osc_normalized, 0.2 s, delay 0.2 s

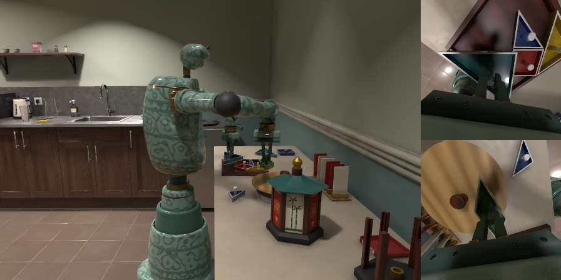R 432 -269 159, 0 -1 -100, -98 18 0, 15. L 287 68 93, 0 -1 -100, 51 -86 0, 15. Base. Camera 218 -1579 509, -2 98 -20, 100 2 -1

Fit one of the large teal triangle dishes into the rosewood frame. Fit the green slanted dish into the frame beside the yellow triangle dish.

[0.000, 0.000, 0.000, 0.000, 0.000, 0.000, 1.00, 0.005, -0.003, -0.073, 0.000, 0.000, 0.000, 1.00, 0.000, 0.000, 0.000]
